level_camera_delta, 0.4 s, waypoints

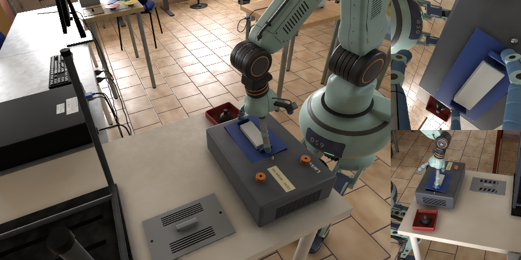R 168 527 612, 25 95 16, -89 29 -35, 142, tips 0 -85 145, 75 43 144, -76 43 144. Base. Camera 664, -6 65 76, 100 9 0

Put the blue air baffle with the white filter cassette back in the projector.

R500509500499501500500t500500500i475495506m527495507 B500500500
